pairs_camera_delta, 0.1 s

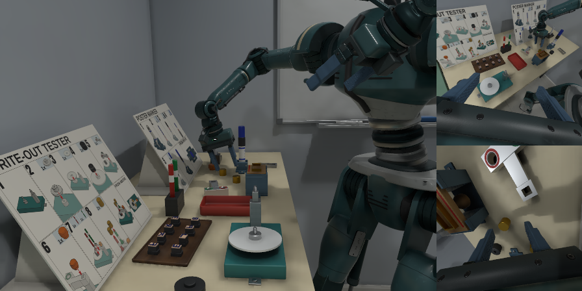R 28 68 1300, 33 91 26, -93 25 28, 58. L 211 -114 675, -52 49 70, 77 -9 63, 110. Base. Camera 402, -3 -98 -20

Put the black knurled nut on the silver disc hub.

R: position x=+31 y=-2 z=+42 rotation rx=-1.2 ry=-6.8 rz=+3.5 | L: position x=+0 y=+0 z=+0 | base forward=+0 left=+0 turn_left=+0.0
